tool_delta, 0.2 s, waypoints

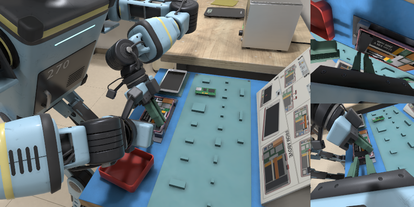R -49 402 433, 25 57 78, 95 0 -31, 20. L -3 431 483, 47 81 -36, 30 24 92, 10. Base. Camera 468, -2 61 79, 100 4 0

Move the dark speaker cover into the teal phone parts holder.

R500500500 L496503493502502506501 B500500500
